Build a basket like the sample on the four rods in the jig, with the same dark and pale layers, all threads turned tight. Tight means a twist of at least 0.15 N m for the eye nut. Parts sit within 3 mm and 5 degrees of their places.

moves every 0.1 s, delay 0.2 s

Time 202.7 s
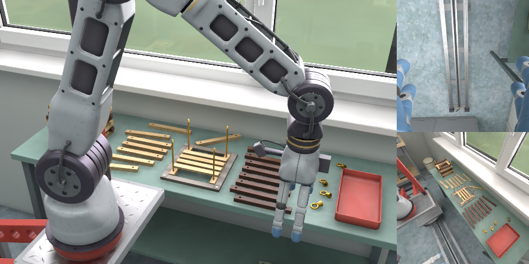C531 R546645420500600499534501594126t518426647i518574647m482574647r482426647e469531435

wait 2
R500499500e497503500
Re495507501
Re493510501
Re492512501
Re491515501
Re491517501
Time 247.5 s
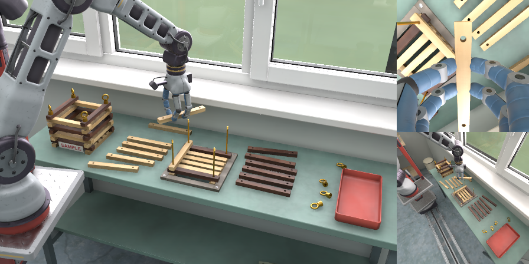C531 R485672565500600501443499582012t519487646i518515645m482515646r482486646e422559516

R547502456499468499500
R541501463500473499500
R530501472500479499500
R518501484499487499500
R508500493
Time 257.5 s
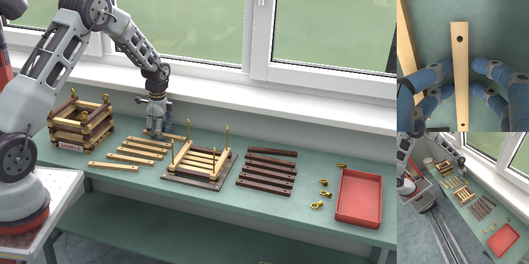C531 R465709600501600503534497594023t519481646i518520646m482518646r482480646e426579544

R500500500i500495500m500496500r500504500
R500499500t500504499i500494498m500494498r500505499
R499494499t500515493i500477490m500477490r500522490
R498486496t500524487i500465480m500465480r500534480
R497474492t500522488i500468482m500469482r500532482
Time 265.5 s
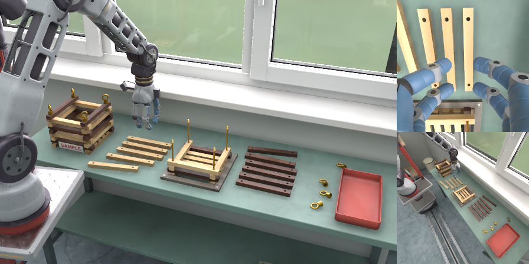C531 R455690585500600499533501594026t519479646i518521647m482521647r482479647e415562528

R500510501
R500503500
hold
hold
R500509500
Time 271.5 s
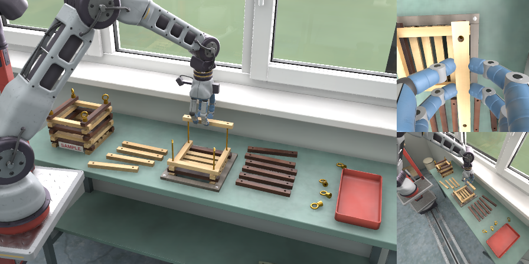C531 R503677568500600500535500594012t519486645i518513645m482514645r482486645e436569519

R500500500
hold
R500504500
R500512500
R500523500
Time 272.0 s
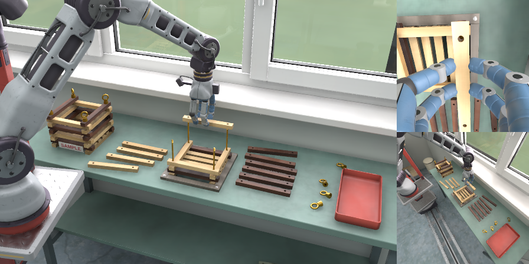C531 R504677568500600500535500594012t519486645i518513645m482514645r482486645e436569520

R500533500
R500538500
R500536500
R500529500
R500521500
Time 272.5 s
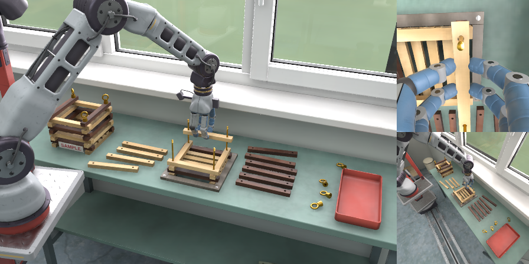C531 R503691568500600500535500594012t519486645i518513645m482514645r482486645e440574522

R500511500
R500505500
hold
hold
Rt500517492i500476488m500476488r500525487
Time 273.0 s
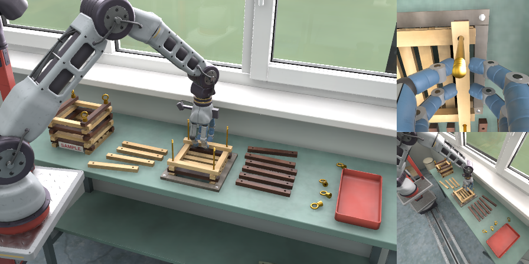C531 R504699568500600500535500594012t519486645i518513645m482514645r482486645e443578525

Rt500506498i500491497m500491497r500509497
Rt500499500i500500501m500500501r500500501
Ri500501500m500501500r500499500
Rt500499500
Ri500500499m500500499r500500499
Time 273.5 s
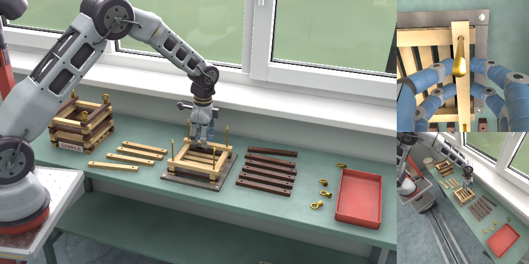C531 R504699568500600500535500594015t519484646i518515646m482515646r482485646e443578525

Rt500498499i500502499m500502499r500498499
hold
hold
Rt500499501i500503501m500502501r500498501
R500498500t500499501i500503501m500502501r500498501
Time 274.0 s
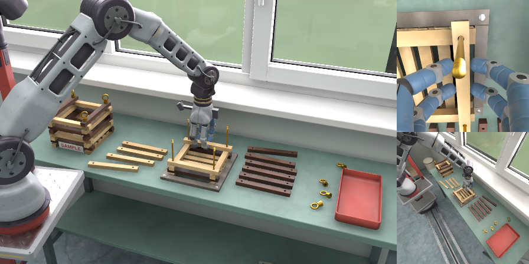C531 R504699568500600500535500594019t519482645i518517645m482517645r482483645e443578525

R500489500t500498501i500503501m500502501r500498501
R500476500t500498501m500502501r500498501
R501457499
R503444496
R514444484
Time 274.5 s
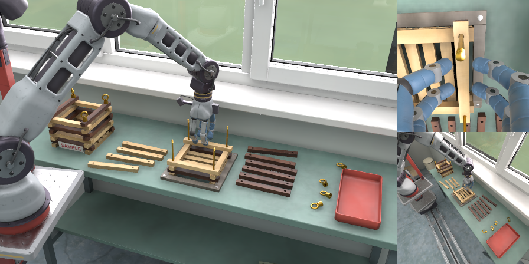C531 R504693568500600500535500594024t519480646i518520646m482520646r482480646e442576524

R526456471
R539476458
R544494452
R546512449500501500500
R544521451
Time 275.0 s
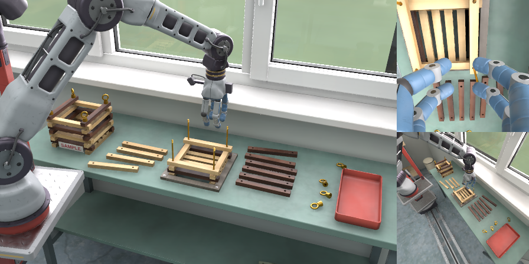C531 R515672555500600500535500594025t519479646i518520646m482520647r482480647e439569514

R542529453
R541534454
R539537457
R535538462
R523534475
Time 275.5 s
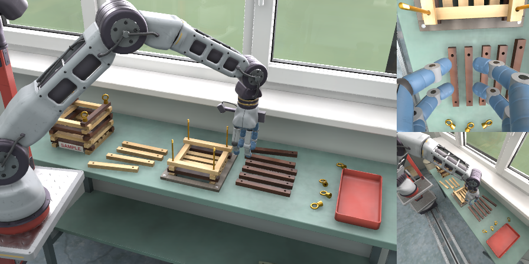C531 R537684530499600500536500593025t519479646i518520646m482520647r482480647e455579505

R511528487
R502516497
hold
hold
R500500500
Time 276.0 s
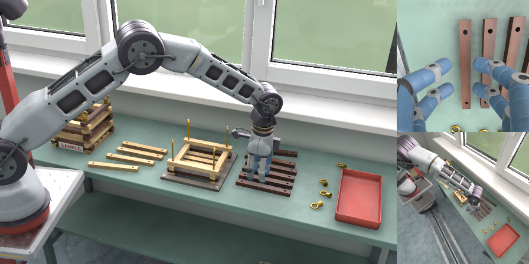C531 R545698521500600500536500593025t519479646i518520646m482520647r482480647e465590501

hold
R500505501
R499514502
R499520502499500500500
R500520501
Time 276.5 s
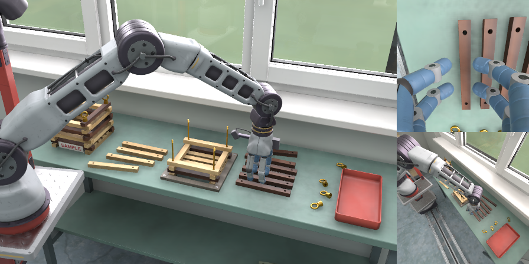C531 R545699521500600500536500593025t519479646i518520646m482520647r482480647e465590501

R500515500
R500512499
R499510498
R499508497
R499505497
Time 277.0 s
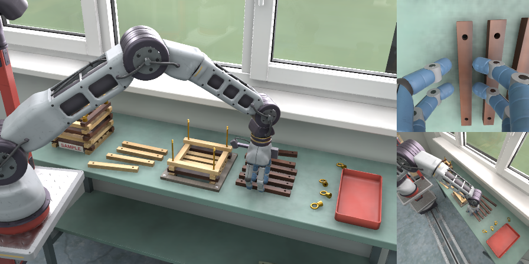C531 R545707522500600499536501593025t519479646i518520646m482520647r482480647e467594502

hold
hold
Ri500501500
hold
Rt500501500i500499500m500498500r500502500
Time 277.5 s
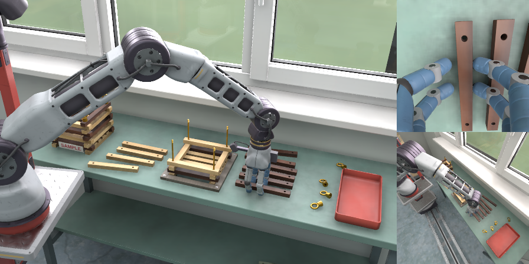C531 R544709521500600499536501593025t519479646i518520646m482520647r482480647e468595502

Rt500505500i500496500m500495500r500505500
hold
Rt500505500i500496500m500495500r500505500
Rt500501500i500499500m500499500r500502500
Rt500510496i500486495m500485494r500515494
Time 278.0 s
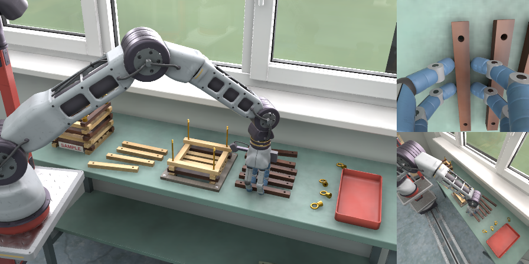C531 R544709521500600499536501593018t519483646i518517646m482517647r482484647e468595502

Rt500518491i500474487m500472486r500528486
Rt500521489i500470484m500468482r500531482
Rt500518491i500473486m500472485r500528485
R500499500t500517492i500475487
R500496500i500474487
